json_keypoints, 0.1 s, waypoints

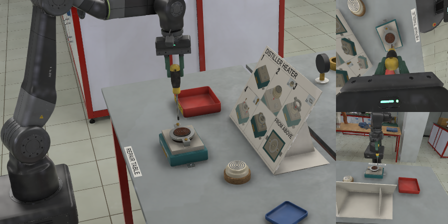R 563 110 281, 0 2 -100, -96 26 0, 31. Base. Camera 162 -1527 1007, 19 87 -46, 96 -25 -7
{"arm": {"points": [562.5, 108.0, 401.1, 587.5, 103.2, 281.1, 538.4, 116.7, 281.1]}, "base": [0.0, 0.0, 0.000]}

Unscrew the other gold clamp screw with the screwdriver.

{"arm": {"points": [562.4, 95.2, 406.3, 570.8, 89.6, 286.3, 556.5, 103.6, 286.3]}, "base": [0.1, 0.5, 0.000]}
